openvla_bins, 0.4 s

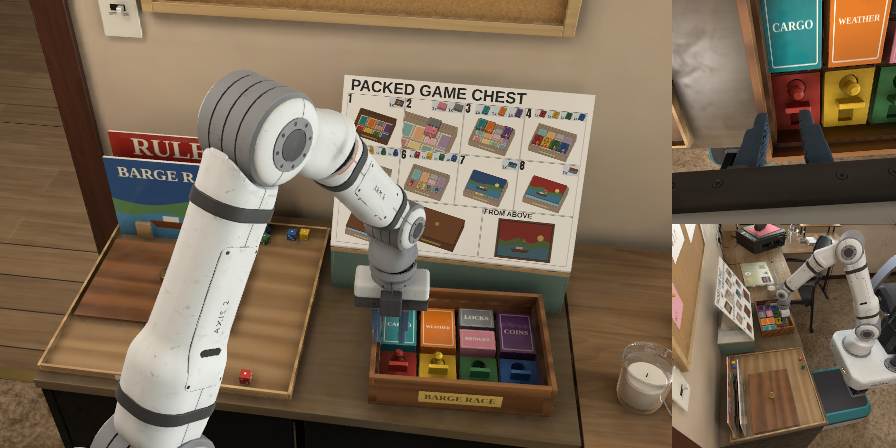R 85 175 1217, 1 80 60, 100 5 -8, 29. Base. Camera 1007, 0 -77 -64

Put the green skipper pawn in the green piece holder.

55 128 128 119 128 128 71 128 128 128
